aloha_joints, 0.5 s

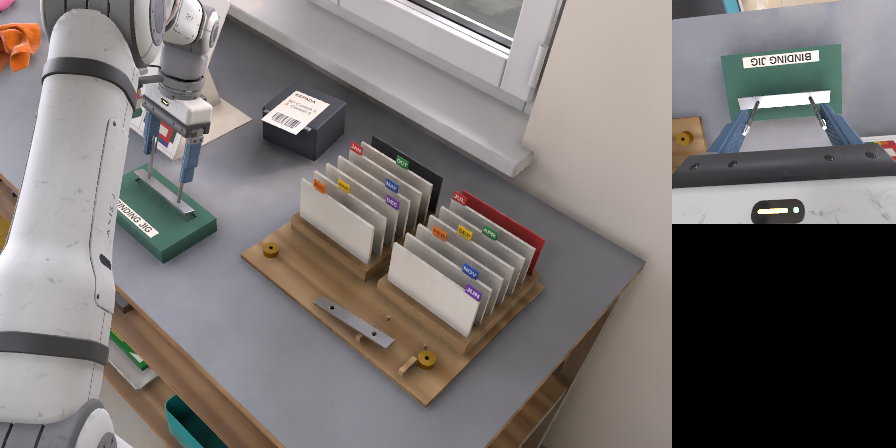R joints -32 54 73 12 67 35, 562 361 102, -29 5 -96, 17 99 0, 85. Torso joints 480. Camera -30 -309 826, 62 36 -70, 56 -83 6
[-0.553, 0.939, 1.271, 0.213, 1.163, 0.617, 0.78, 0.480]

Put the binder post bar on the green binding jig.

[-0.556, 0.959, 1.271, 0.206, 1.142, 0.620, 0.73, 0.480]
